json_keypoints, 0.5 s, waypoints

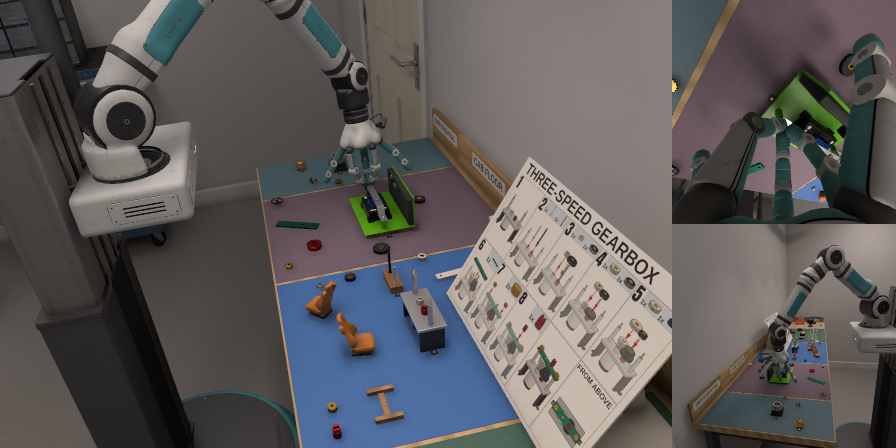R 550 195 64, 5 -18 -98, -23 -96 17, 3, tips 0 -9 145, 103 -33 137, 7 7 146, -7 7 146, -105 -34 136. Base. Camera 313 -1048 709, 10 85 -52, 98 -18 -11
{"arm": {"points": [544.1, 217.0, 181.9, 552.9, 206.3, 62.2, 547.6, 183.8, 66.1], "thumb": [0.0, -9.2, 145.0], "index": [103.0, -33.3, 137.1], "middle": [6.8, 7.1, 145.7], "ring": [-7.2, 7.3, 145.8], "little": [-105.3, -34.4, 135.8]}, "base": [0.0, 0.0, 0.000]}

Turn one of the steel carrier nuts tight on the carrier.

{"arm": {"points": [543.3, 216.7, 183.1, 538.0, 204.7, 62.7, 561.3, 184.2, 67.9], "thumb": [0.0, -13.7, 146.5], "index": [112.9, -36.6, 129.4], "middle": [7.5, 10.4, 146.5], "ring": [-8.2, 11.4, 146.5], "little": [-111.0, -36.6, 130.6]}, "base": [-0.2, 0.0, 0.000]}
